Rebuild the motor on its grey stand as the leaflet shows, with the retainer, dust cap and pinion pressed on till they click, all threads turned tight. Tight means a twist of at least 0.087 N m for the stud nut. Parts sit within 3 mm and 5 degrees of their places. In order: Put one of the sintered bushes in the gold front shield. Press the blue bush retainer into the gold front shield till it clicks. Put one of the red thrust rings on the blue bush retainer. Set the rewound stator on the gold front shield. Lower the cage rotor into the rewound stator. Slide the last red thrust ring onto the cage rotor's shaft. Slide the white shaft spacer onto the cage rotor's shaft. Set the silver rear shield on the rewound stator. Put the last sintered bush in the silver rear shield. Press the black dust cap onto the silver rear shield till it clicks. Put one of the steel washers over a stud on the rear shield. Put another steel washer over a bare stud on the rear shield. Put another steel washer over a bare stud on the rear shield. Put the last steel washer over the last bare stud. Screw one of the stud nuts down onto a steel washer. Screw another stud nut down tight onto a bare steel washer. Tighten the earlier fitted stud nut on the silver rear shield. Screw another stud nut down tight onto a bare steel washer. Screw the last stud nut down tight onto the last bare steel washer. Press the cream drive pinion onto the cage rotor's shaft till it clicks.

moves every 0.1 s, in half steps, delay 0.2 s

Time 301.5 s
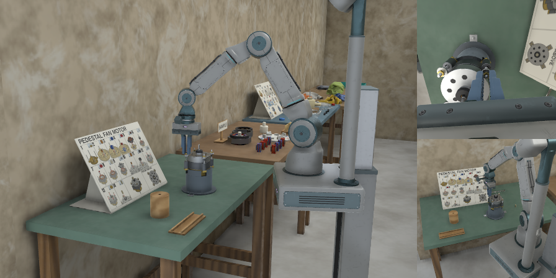C512 R476618726500600501411500546010e546506721

R500500500498610501500
R500500500498610501500
R500500500500610500500
R500500500500608500500
R500500500500608500500
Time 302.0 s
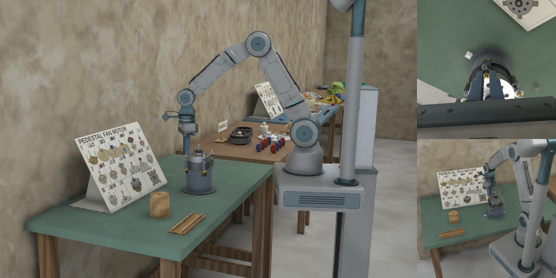C512 R476618725501600500492500600010e545506714

R500500500500610500500
R500500500500610500500
R500500500500610500500
R500500500500610500500
R500500500501610502500
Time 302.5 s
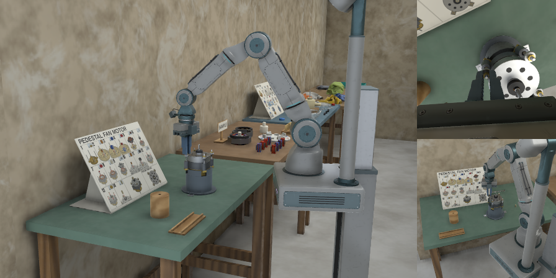C512 R476618725501600500580499561010e543506707

R500500500501610502500
R502500499500610500500
R502500499500610500500e496504482
R502500499500608500500
R502500499498608501500
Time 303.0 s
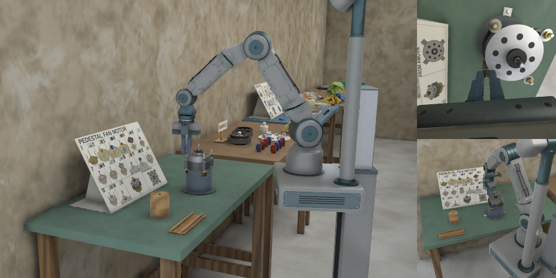C512 R476618725501600500594499465010e542507701

R502500499500610500500
R502500499500582500500
R502500499500538500500
hold
hold
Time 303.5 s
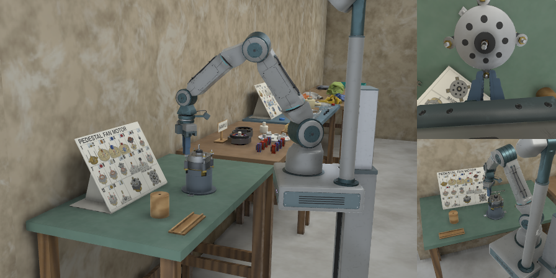C512 R476618725500600500534500406010e541508696

R502500499500500500510
hold
hold
hold
R500500500500488500500
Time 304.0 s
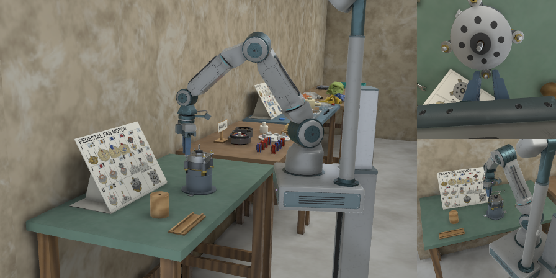C512 R476618725500600500533500405020e541508696

R500500500500450500500
R501500502500412500500
R500500500500394500500
R500498500502390499500
R500500500502390499500
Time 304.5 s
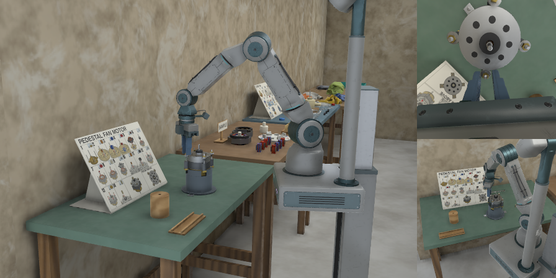C512 R476618725500600499570499428020e542507700

R500500500500390500500
R500500500499390498500
R500500500499390498500
R500500500500390500500
R500500500500390500500
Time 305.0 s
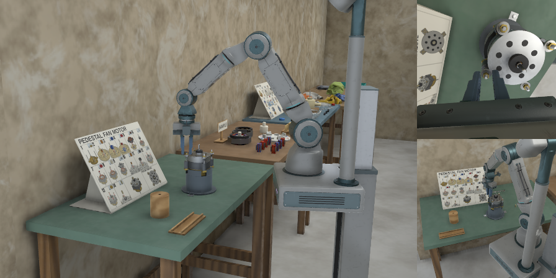C512 R476618725501600500598499521020e543506707

R500498500500390500500
R500500500500392500500
R500500500500392500500
R502500499502390499500
R500500500502390499500
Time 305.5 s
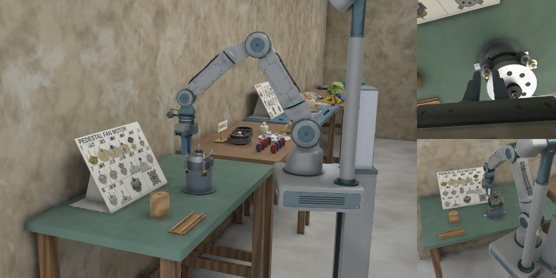C512 R476618725501600500535500594020e545506713

R500500500500390500500
R500500500500390500500
R500500500500390500500
R500500500502390499500
R500500500502390499500
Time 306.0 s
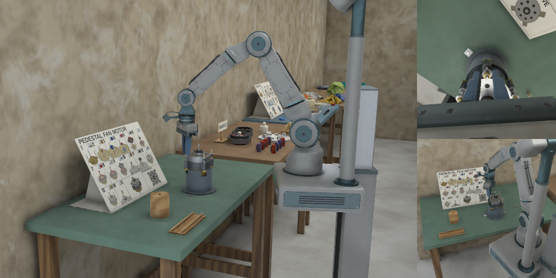C512 R476618725500600500439500579020e546506720

R500500500500392500500
R500500500500392500500
R501500502500390500500
R500500500500390500500
R500500500500390500500
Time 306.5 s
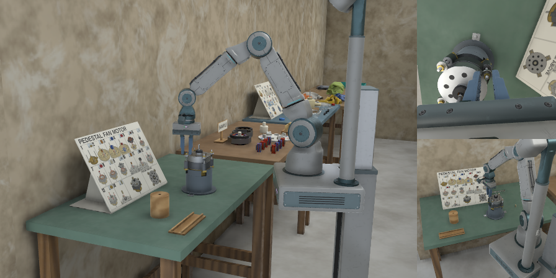C512 R476618725500600500400500491020e547507727

R500500500500400500500
R500500500500440500500
hold
R499500498500498500500
hold
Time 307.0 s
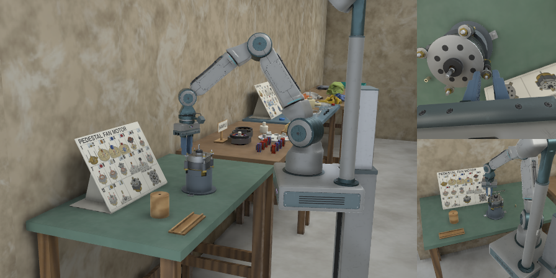C512 R476618725500600500435500424020e548508732

hold
R500500500500500500489
R501500502
R499500504
hold
